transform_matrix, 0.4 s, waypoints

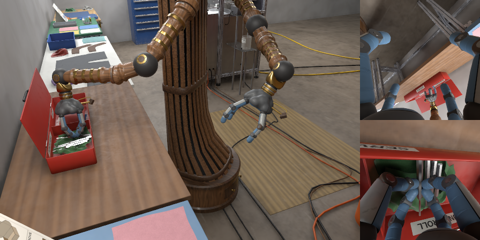R -343 -780 887, 23 -21 -95, 14 -96 25, 12, tips 0 -17 174, 16 3 175, 3 15 174, -16 -4 175. L 406 -547 990, -44 -39 -81, 70 -72 -2, 160, tips 0 89 179, 90 0 179, 0 -90 179, -90 0 179. Base. Camera 643 -1505 1599, -41 76 -51, 89 46 -3
right matrix: 0.963 0.137 0.233 -0.343 0.187 -0.960 -0.210 -0.780 0.194 0.245 -0.950 0.887; gripper: 0.012; thumb: 0.000 -0.017 0.174; index: 0.016 0.003 0.175; middle: 0.003 0.015 0.174; ring: -0.016 -0.004 0.175
left matrix: 0.571 0.695 -0.436 0.406 0.572 -0.719 -0.395 -0.547 -0.588 -0.024 -0.808 0.990; gripper: 0.160; thumb: 0.000 0.089 0.179; index: 0.090 0.000 0.179; middle: 0.000 -0.090 0.179; ring: -0.090 0.000 0.179
base: 0.000 0.000 0.000

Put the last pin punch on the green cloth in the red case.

right matrix: 0.963 0.137 0.233 -0.343 0.187 -0.960 -0.210 -0.780 0.195 0.246 -0.950 0.887; gripper: 0.038; thumb: 0.000 -0.029 0.179; index: 0.029 0.000 0.179; middle: -0.001 0.030 0.179; ring: -0.030 0.000 0.179
left matrix: 0.572 0.695 -0.436 0.406 0.572 -0.719 -0.395 -0.547 -0.588 -0.023 -0.808 0.990; gripper: 0.159; thumb: 0.000 0.090 0.179; index: 0.090 0.000 0.178; middle: 0.000 -0.089 0.178; ring: -0.090 0.000 0.178
